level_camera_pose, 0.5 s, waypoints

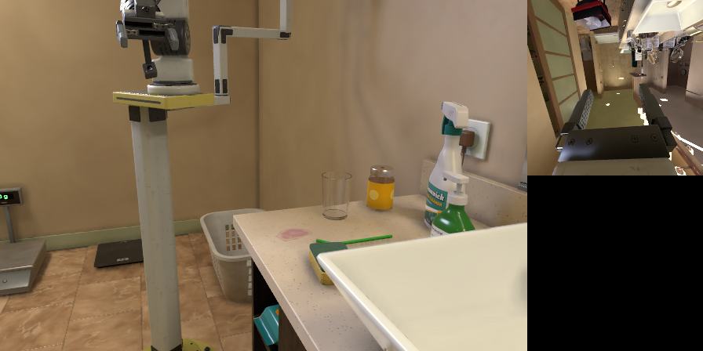R -185 -30 685, 32 40 -86, 93 4 37, 68. Camera 354, 0 28 96, 100 0 0
R454492421532540414593504537068

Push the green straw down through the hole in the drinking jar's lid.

R475509424553553433578501563060
